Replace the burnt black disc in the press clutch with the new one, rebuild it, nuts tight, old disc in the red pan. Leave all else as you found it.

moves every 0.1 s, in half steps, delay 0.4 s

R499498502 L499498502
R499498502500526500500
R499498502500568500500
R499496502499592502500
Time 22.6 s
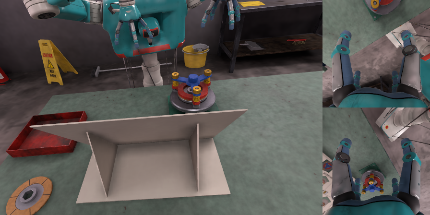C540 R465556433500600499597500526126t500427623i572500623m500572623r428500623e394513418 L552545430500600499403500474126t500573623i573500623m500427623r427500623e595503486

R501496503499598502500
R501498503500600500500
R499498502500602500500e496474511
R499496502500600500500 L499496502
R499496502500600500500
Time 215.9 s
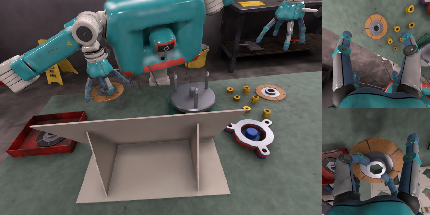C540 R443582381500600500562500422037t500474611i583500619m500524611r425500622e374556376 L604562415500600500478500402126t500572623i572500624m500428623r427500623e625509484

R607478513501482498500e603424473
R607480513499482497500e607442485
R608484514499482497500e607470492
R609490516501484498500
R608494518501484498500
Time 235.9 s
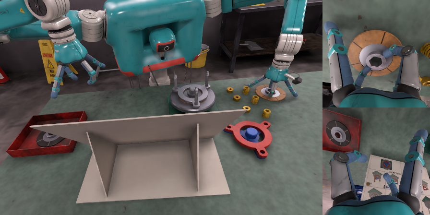C540 R432562365500600499588499452053t500467613i592500612m500533614r404500608e364522387 L609616408500600499455499411039t500526611i592500612m500474611r407500611e629527467

Lt500493497i496500503r506500505
Li496500503
Li496500503r506500504
Lr504500502
hold
L500496500m500511495r504500502
L499472502r506500503
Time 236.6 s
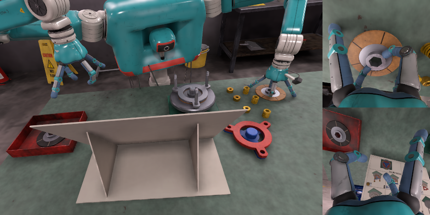C540 R432562365500600499588499452053t500467613i592500612m500533614r404500608e364522387 L609617408500600499455499411037t500525611i588500615m500475610r411500615e629527467

L494444499501498498500t500494497m500509496
L475420495500494500500m500510495r506500503e492460505
L453410493500490500500m500509496r505500503e491460499
L430416488500488500500m500510495r504500502e489466487
L415430486500486500500t500493496m500511495
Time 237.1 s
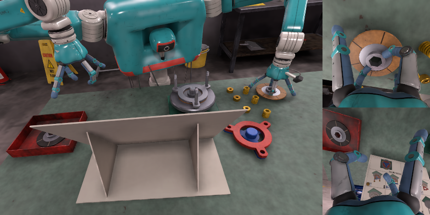C540 R432562365500600499588500452053t500467613i592500612m500533614r404500608e364522387 L609613408500600500455500410037t500525611i585500617m500475610r419500619e629526468

L409438485500484500500
L409440485500484500500
L409440485500484500500
L409442485500482500500
L404446485500482500500e460466439
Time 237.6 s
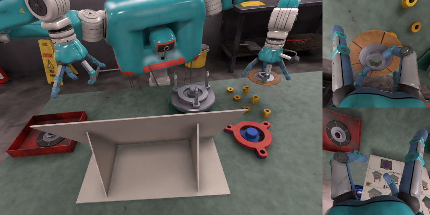C540 R432562365500600499588500452053t500467613i592500612m500533614r404500608e364522387 L592593405500600499465500406037t500525611i585500617m500475611r425500622e626517465

L401454483500482500500e453464435
L399466482500482500500e445474428
L396480482500482500500e439480426
L394490483500484500500e432482427
L392494482500486500500e427488428
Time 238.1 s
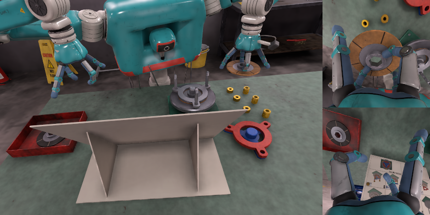C540 R432562365500600499588500452053t500467613i592500612m500533614r404500608e364522387 L567578401501600499481499402037t500525611i585500617m500475611r425500622e618509451

L394498483499486502500e422494432
L397502485499488502500e419494440
L417510487500490500500
L440518492500494500500
L470514496
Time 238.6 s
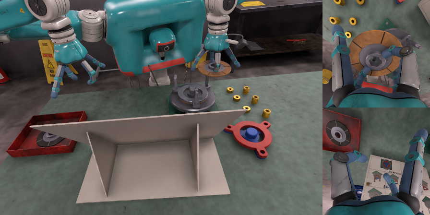C540 R432562365500600499588500452053t500467613i592500612m500533614r404500608e364522387 L538575395501600500496500400037t500525611i585500617m500475611r425500622e600503431

hold
hold
hold
L500520500499500502500
L500544500499498502500
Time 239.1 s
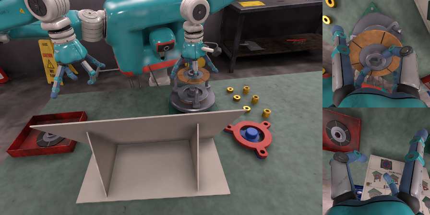C540 R432562365500600499588500452053t500467613i592500612m500533614r404500608e364522387 L521579392501600500503500400037t500525611i585500617m500475611r425500622e584504419

L501554503
L499550502
L499542502
L499530502
L501526503
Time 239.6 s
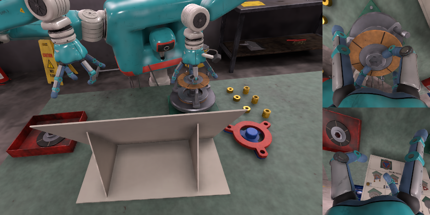C540 R432562365500600499588499452053t500467613i592500612m500533614r404500608e364522387 L521585392500600500504500400037t500525611i585500617m500475611r425500622e584507418

L501524503
L499514502
hold
hold
L501498503t500495497m500508496
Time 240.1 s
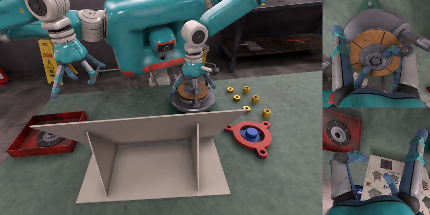C540 R432562365500600499588499452053t500467613i592500612m500533614r404500608e364522387 L521596392500600500503500400037t500525611i585500617m500475611r425500622e583513415

Lt500498499m500503499
Lt500501500m500499500
Lt500502500m500498500
L500492500t500503500m500497500
L500482500t500504500m500496500
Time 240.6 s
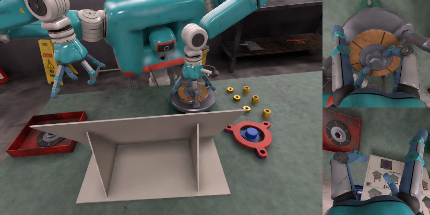C540 R432562365500600499588499452053t500467613i592500612m500533614r404500608e364522387 L521598392500600500504500400037t500525611i585500617m500475611r425500622e583514414

L499460502
L499440502i504500497r493500497
L499422502i507500495r488500494
L499418502t500501501m500499501r486500491
L499446502r487500491
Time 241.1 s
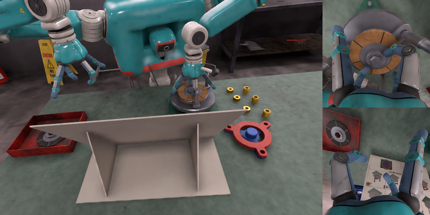C540 R432562365500600499588499452053t500467613i592500612m500533614r404500608e364522387 L521595392500600500504500400045t500529611i585500617m500471611r425500622e583513415

Li504500497e499486506
L500496500i504500497r493500494
hold
Li503500497
L499498502t500505504i499500500m500495504r501500501
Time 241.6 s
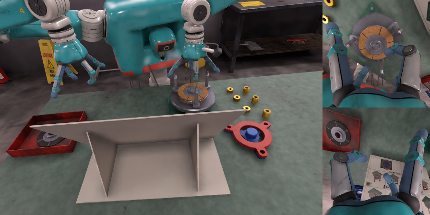C540 R432562365500600499588499452053t500467613i592500612m500533614r404500608e364522387 L521579392500600499503499400049t500531612i591500613m500469612r410500613e585505419

Lt500516510i492500506m500482511r509500507
Lt500528512i485500509m500472512r517500512
Lt500533507i484500509m500468507r520500512
Lt500524502i488500505m500475501
Lt500515498
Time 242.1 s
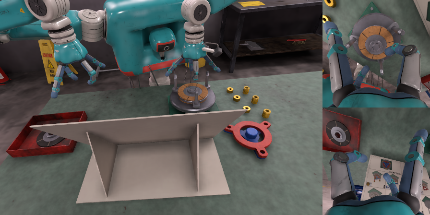C540 R432562365500600499588499452053t500467613i592500612m500533614r404500608e364522387 L521579392500600500503500400054t500534614i591500613m500466614r406500610e584504419

Lt500506499i499500499m500493499
hold
L503494499t500501500
L517482487500502500500
L536472468500504500500
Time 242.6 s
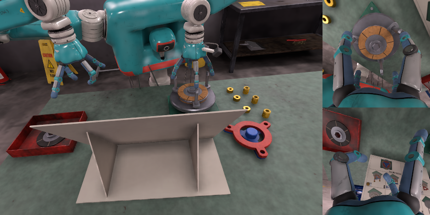C540 R432562365500600499588499452053t500467613i592500612m500533614r404500608e364522387 L521579392500600500503500400126t500571623i571500624m500429623r426500622e584504419

L561478445500506500500
L578490428500508500500
L586496419500510500500
L585498416500512500500
L582502414500514500500
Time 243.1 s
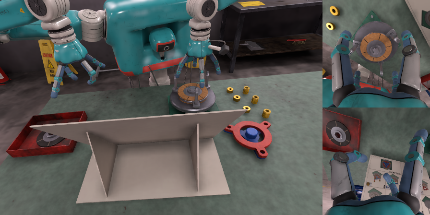C540 R432562365500600499588499452053t500467613i592500612m500533614r404500608e364522387 L527575387500600500501500400126t500573623i573500623m500427623r427500623e587504421

L576510415498514499500
L567540423498514499500
L555570435498514499500
L544590447498512499500
L534594455497510501500
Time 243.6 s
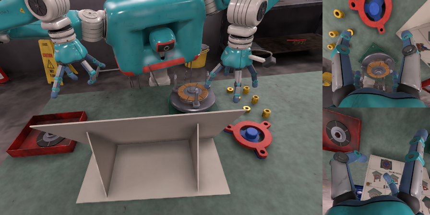C540 R432562365500600499588499452053t500467613i592500612m500533614r404500608e364522387 L550576364499600501491501400126t500573623i573500623m500427623r427500623e593512421

L523582469497506501500
L513560482498504499500
L507530492
L501508498
hold
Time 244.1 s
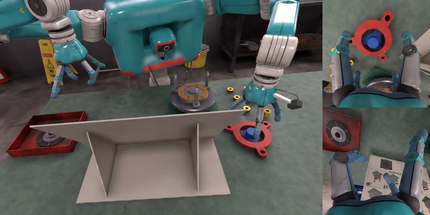C540 R432562365500600499588499452053t500467613i592500612m500533614r404500608e364522387 L563597348499600500480500402126t500573623i573500623m500427623r427500623e589528414

hold
L499518502500502500500
L500540504
L500544504
L499534502
